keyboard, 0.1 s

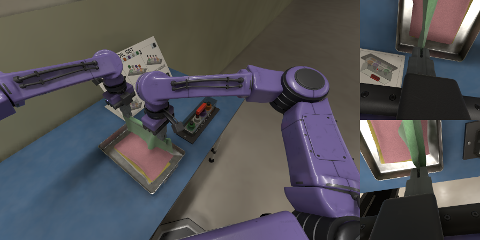R -66 437 295, -1 100 0, 59 1 81, 2. L -212 438 401, 0 100 -1, -59 -1 -81, 2. Base. Head -12 50. Camera 605, 0 77 64, 100 0 0

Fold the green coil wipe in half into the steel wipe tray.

R> r1 w1 x2 L> d1 r1 w1 x1
